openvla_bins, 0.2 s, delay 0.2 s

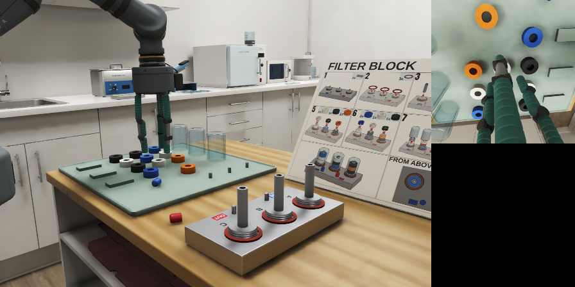R -148 6 918, 3 98 21, -15 22 -96, 50. Base. Camera 267, -2 -98 -22

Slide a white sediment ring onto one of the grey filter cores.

128 132 129 128 128 128 100 128 128 128
